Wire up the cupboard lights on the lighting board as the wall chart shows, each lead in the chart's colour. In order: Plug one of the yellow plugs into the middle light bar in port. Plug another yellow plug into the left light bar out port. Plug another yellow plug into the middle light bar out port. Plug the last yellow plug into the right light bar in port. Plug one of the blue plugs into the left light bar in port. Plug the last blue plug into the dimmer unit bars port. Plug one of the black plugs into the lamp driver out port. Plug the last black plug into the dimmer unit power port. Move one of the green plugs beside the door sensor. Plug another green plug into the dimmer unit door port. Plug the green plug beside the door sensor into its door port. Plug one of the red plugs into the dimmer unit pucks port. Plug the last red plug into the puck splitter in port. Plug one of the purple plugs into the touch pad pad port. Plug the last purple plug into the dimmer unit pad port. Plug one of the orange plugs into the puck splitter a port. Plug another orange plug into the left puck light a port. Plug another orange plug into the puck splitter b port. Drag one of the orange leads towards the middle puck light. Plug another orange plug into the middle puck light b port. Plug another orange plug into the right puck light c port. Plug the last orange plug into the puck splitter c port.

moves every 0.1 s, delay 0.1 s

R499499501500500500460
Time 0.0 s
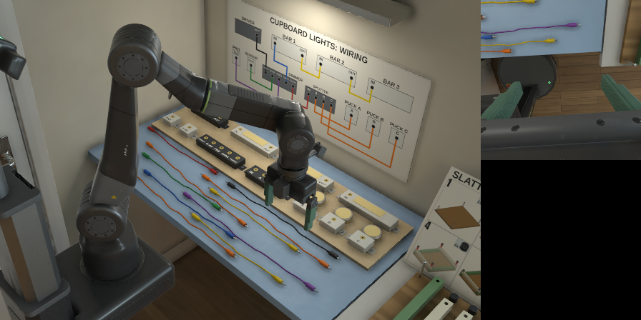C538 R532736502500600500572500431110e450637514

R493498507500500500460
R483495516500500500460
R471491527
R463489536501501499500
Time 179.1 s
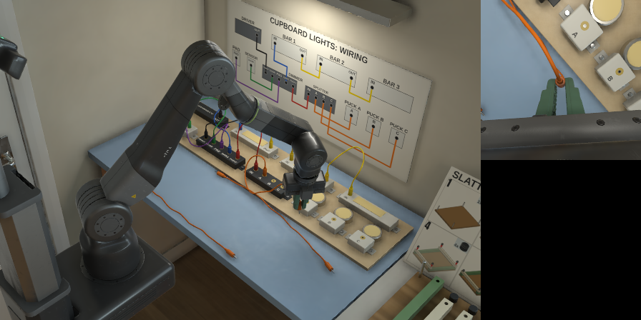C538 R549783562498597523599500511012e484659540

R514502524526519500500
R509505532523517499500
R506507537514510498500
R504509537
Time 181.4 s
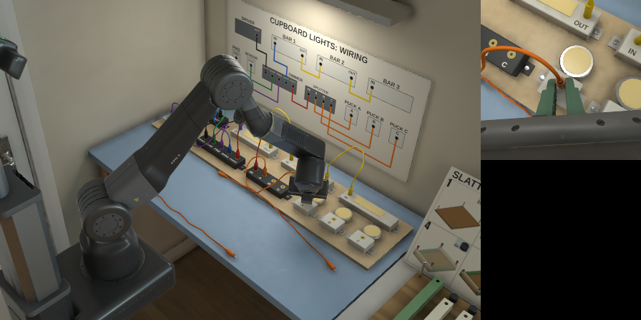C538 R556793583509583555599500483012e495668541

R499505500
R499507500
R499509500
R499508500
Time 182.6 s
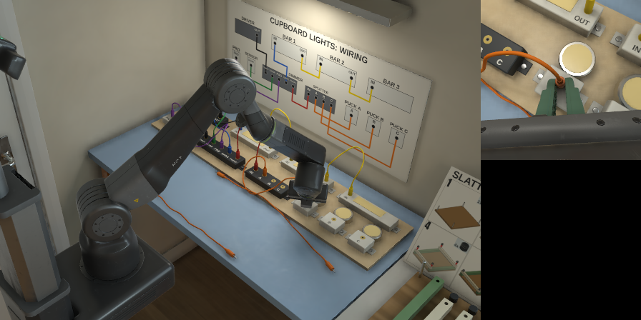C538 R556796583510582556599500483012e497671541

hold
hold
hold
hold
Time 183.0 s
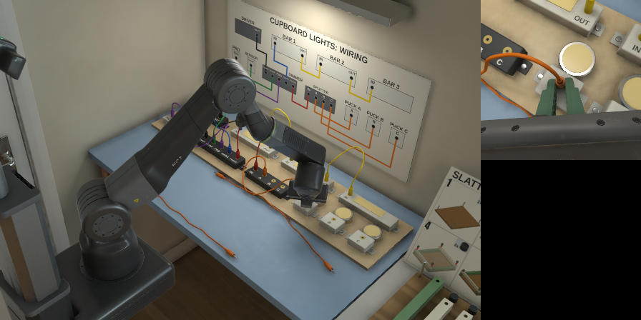C538 R556796583510582556599500483012e497671541

hold
hold
hold
hold
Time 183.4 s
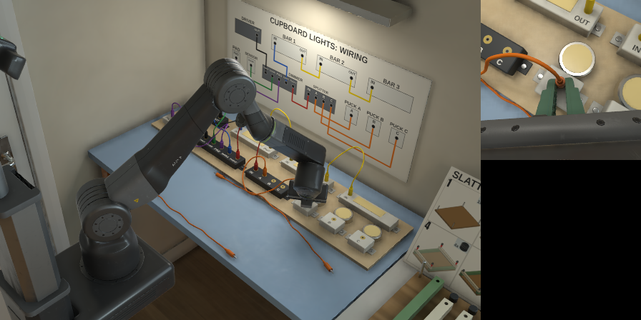C538 R556796583510582556599500483012e497671541

hold
R499502500
R499500500499500501512
R499499500
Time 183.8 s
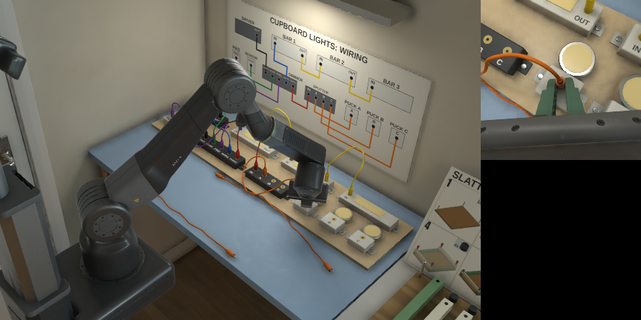C538 R556796583510582556599500483012e497671541

hold
hold
R498497499
R497486492
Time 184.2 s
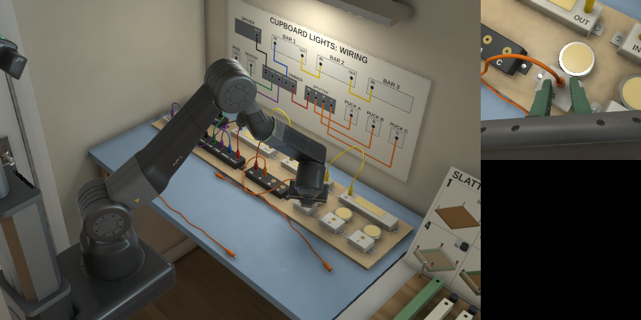C538 R556796583509583556599501483024e497671541

R495476481
R493478465498499500500
R491487453495497501500
R494495455485493502500
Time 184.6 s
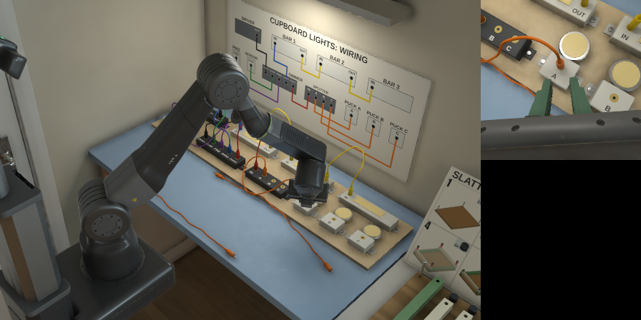C538 R554788572508584554599500484024e493665536

R497501463475489503500
R501504472470488502500
R503505475469487500497
R504504477468487498500
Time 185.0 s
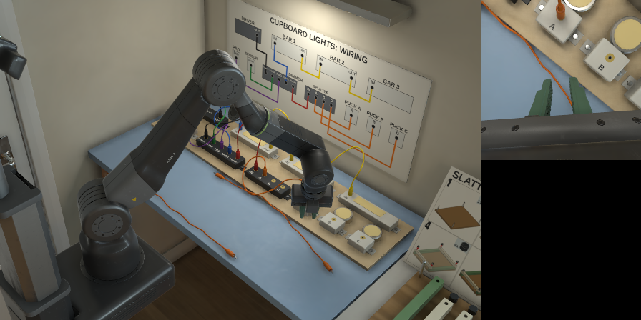C538 R554789557499598522600501499024e491663536

R505504479468487497500
R506505480469487496500
R506505480469487494500
R506505480469487492500
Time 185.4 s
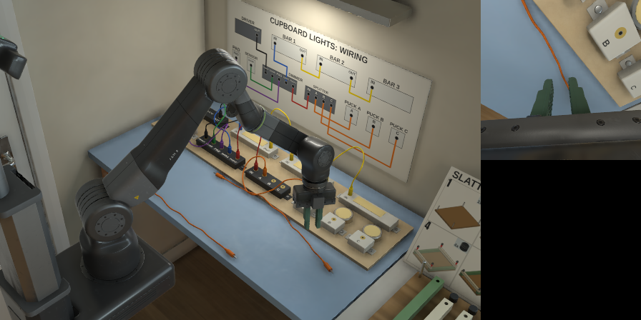C538 R557791546506596472598501521021e491668548

R506506480470486491500
R507507479471487490500
R507506479473488489500
R506506481478489490500
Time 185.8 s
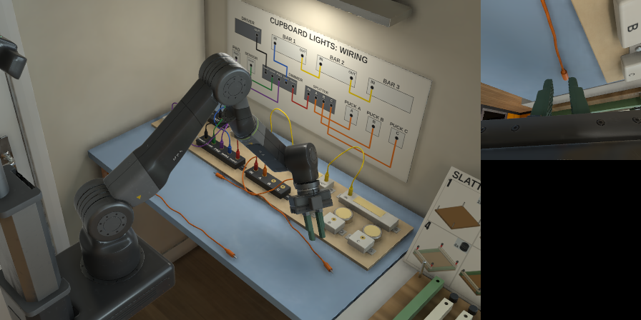C538 R560793538523577441593500537021e494674554

R505506483484491492500
R503504489491495496500
hold
R499499500500500499500
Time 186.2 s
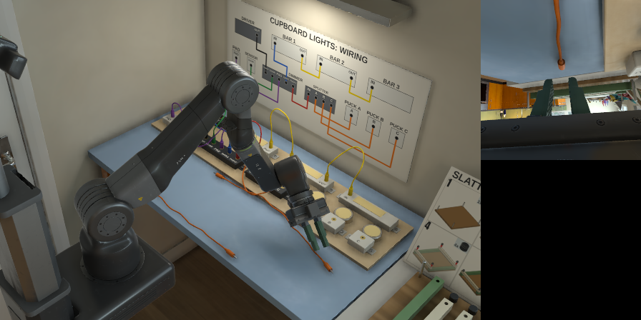C538 R562795532536562430589501546021e498681556

hold
hold
R504506493502500501500
R508514485504500502500
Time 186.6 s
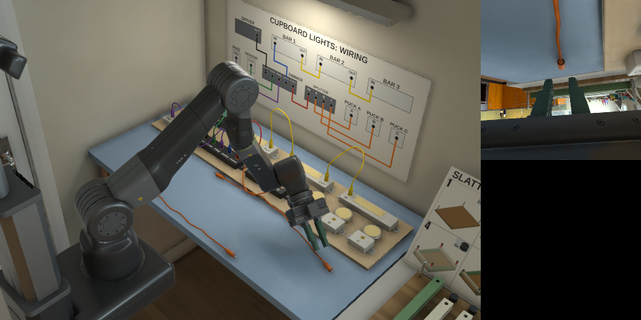C538 R562795532536562430589500546021e498681556

R509517482504500502500
R508516485503500502500
R505514489502500501500
R502512494
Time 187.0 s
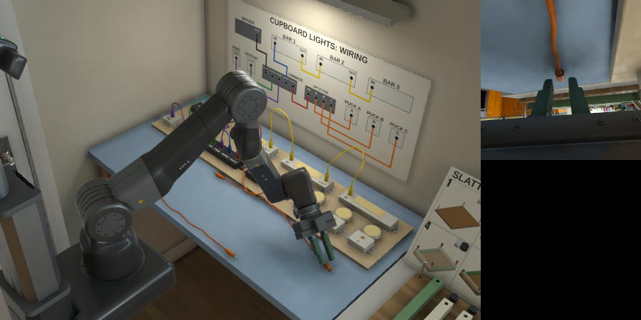C538 R566803525534566433589501546021e503684551

R500506498
hold
hold
R498499500500500500479
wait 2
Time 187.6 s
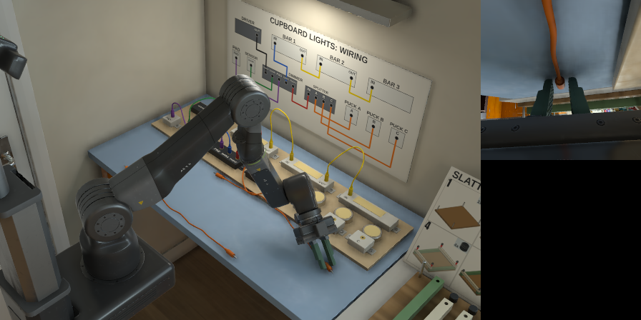C538 R566805524534567434589500546021e505686550

hold
hold
hold
R502490494
R506479488
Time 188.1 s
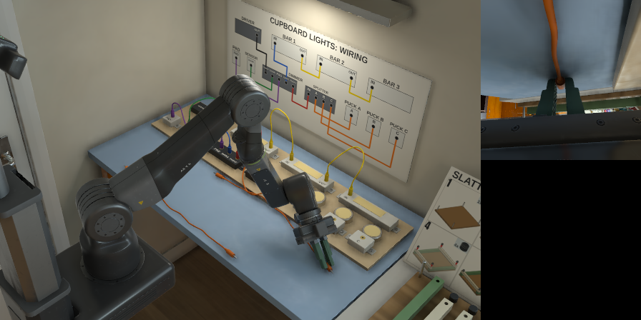C538 R567804523534567434589500546012e505685549

R509469483501500500500
R510462481502500501500
R510454480504500502500
R509449479507500503500
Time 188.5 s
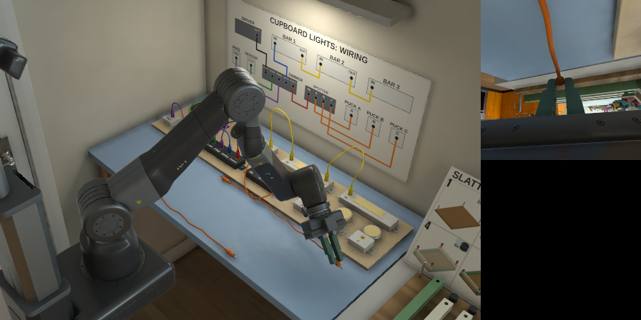C538 R571791517533569436589500546012e502678544

R507445481509500504500
R505443484510500505500
R503442487511500506500
R501442491511500506500
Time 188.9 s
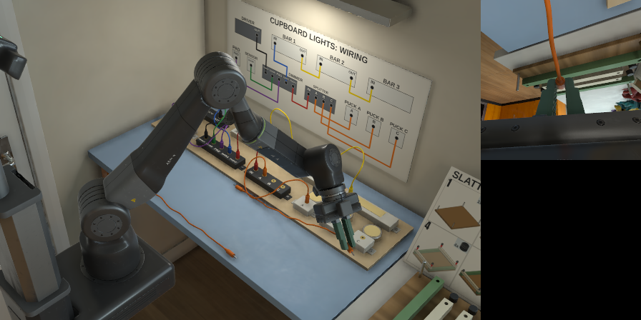C538 R574768509528579446589500546012e491662533

R498441496511500506500
R496442500511500506500
R495446502509500505500
R495453504507500504500
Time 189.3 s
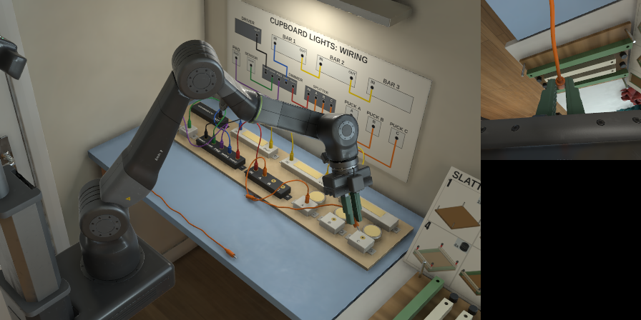C538 R574743507521589460589499547012e479652526

R494462504505500503500
R495471503503500502500
R497484501
hold
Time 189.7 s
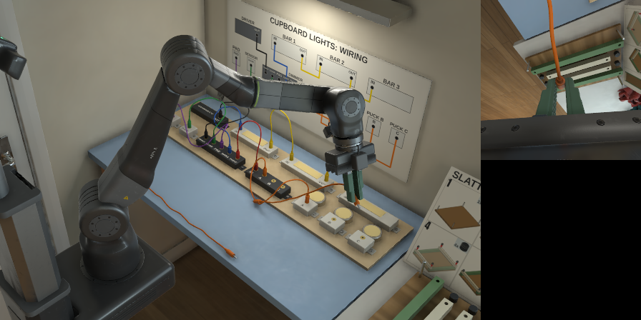C538 R572728509518592466588500547012e474648524

R499499500
hold
hold
R502494493
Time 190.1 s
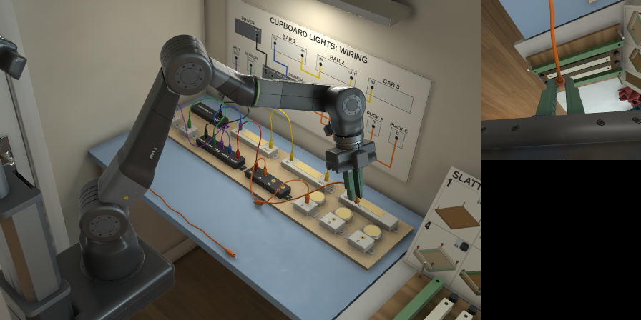C538 R572728509518592466588500547012e474648524

R506488486
R508483480
R510480478
R509477478
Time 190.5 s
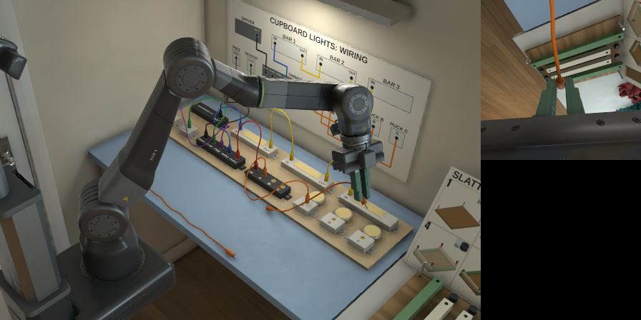C538 R576722501518593466588500547012e476649521

R508477481500500500500
R506480485
R504485489
R501492493
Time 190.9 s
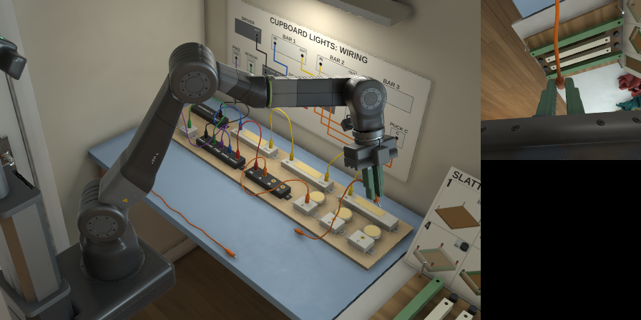C538 R580714495517593467588500547012e478650519

hold
hold
hold
hold
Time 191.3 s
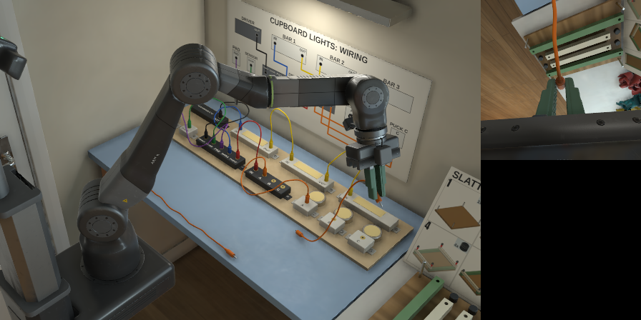C538 R580713494517593466588500547012e478650518

R498497500
R491489501
R482479501
R473469501501501501500
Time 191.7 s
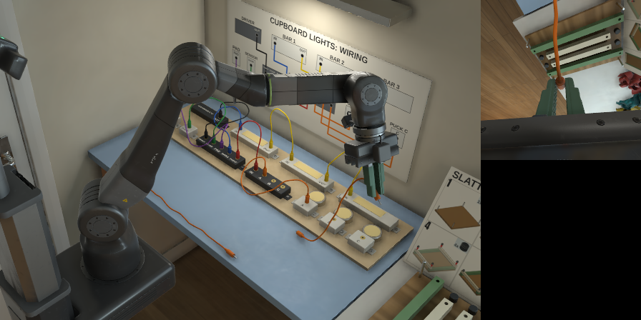C538 R577709494518592466588500547012e474648518

R467463502503502502500
R460460506505503502500
R453463512507505503500
R448478523508506504500
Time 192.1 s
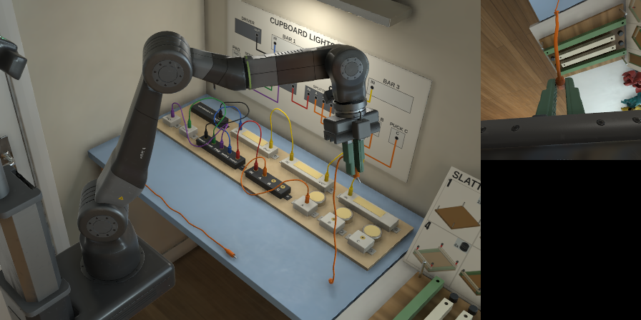C538 R563695496515594471590500544012e465643517

R447496533510506505500
R450513540511506505500
R454525543512507505500
R459533545513508506500
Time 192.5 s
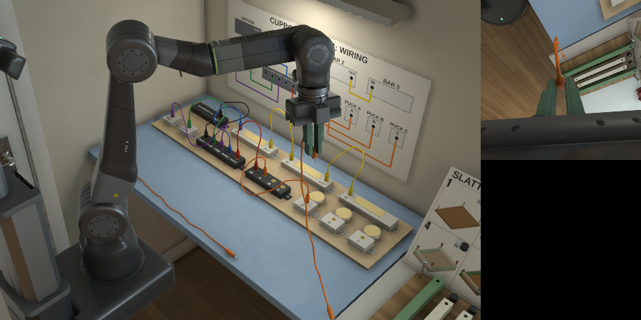C538 R542695510507598484594499535012e447637517

R462537545515509505500
R466540544515509504500
R469542544516509504500
R473544544516509504500
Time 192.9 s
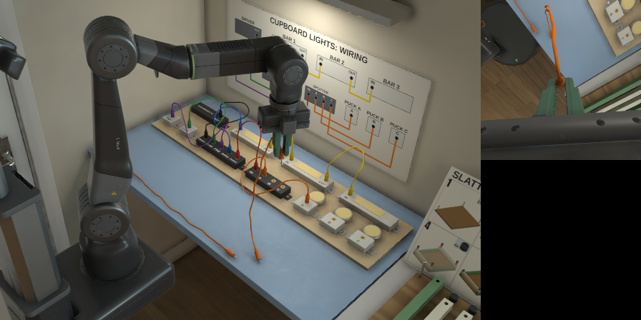C538 R526711529499600504597500523012e437635517

R476546543516509503500
R478548542516509502500
R481550542516509502500
R485551541515508501500
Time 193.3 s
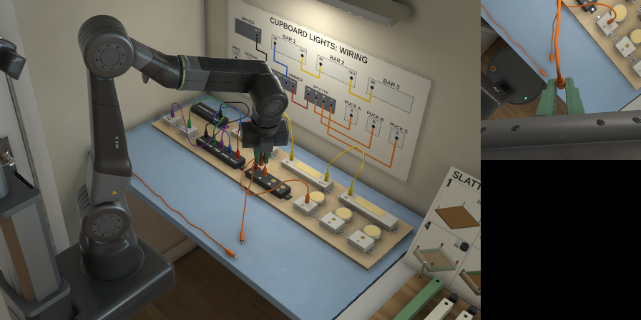C538 R516731547497596527599500510012e435635517

R489551541515508501500
R494551540514508500500
R500551540514508500500
R508550540513508499500
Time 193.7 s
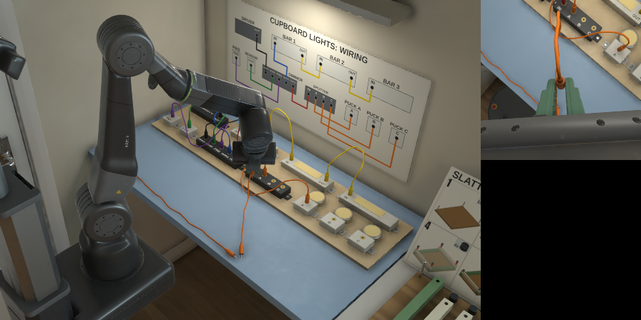C538 R513753565500589546600500499012e444636522

R517549539512508499500
R526545538511507499500
R532540539510506499500
R530533544509505498500
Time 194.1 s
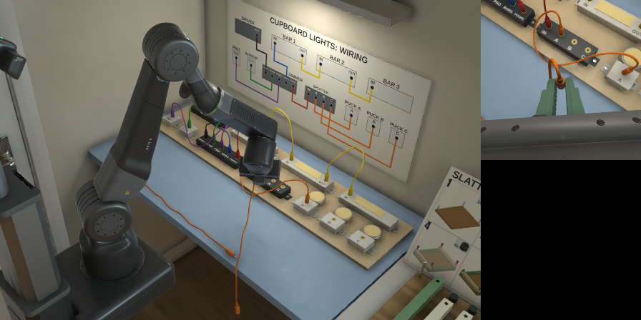C538 R523775584507578562599501488012e471649535

R524527549507504498500
R515521548504503499500
R508518542
R504517530
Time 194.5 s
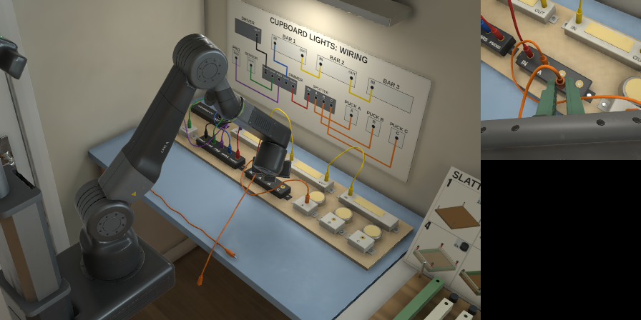C538 R530784602510574566599501484012e480657544

R503517517
R501511507
hold
hold
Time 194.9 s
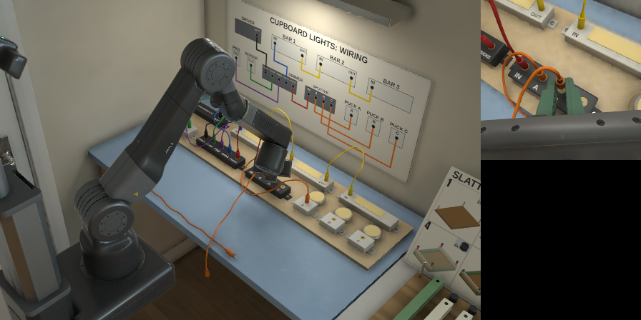C538 R531790609511574566599500484012e484663551

hold
hold
R500502500499500500500
R500504500497500500500
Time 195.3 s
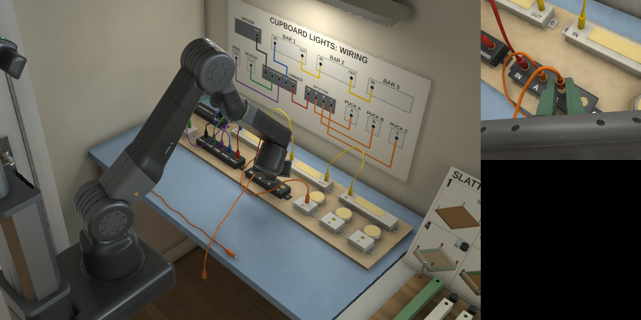C538 R531790608511574566599500484012e484663551

R499504500
R499504500
R499504499
R499504499
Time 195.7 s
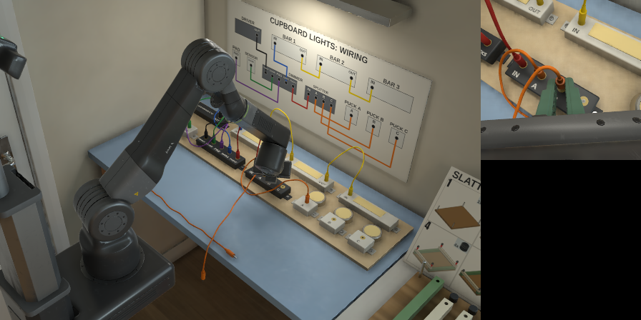C538 R531792609511576564599500484012e484664552

R499505499
R499506500
R499507500
R499507500
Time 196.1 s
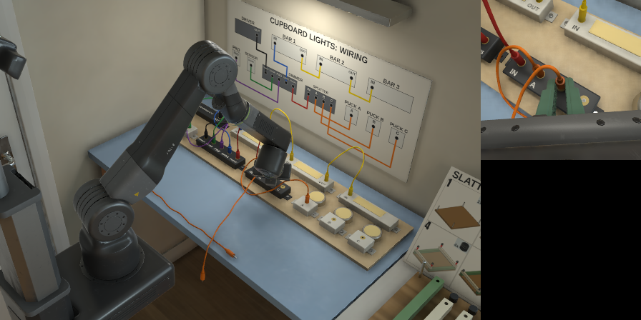C538 R532794608511576565599500484012e485665553

R499508500
R499509500
R499509500
hold
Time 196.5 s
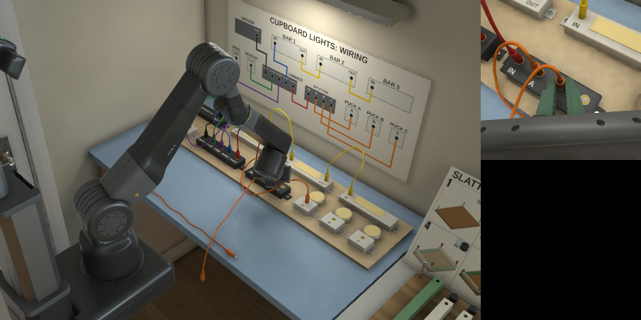C538 R532796608511575565599500484012e487667553

hold
R499502500
R499500500498500500512
hold
